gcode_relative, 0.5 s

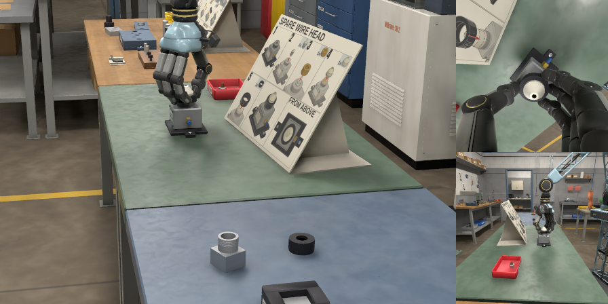R 719 82 972, 1 0 -100, -96 -28 -1, 49, tips 0 -33 175, 30 26 176, 0 39 179, -30 24 176. Camera -142 -1503 1436, 50 80 -32, 85 -52 1

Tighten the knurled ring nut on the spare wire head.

G91 G1 X-0.2 Y-0.8 Z0.0 A0.2 B0.2 C-14.1 S34.1
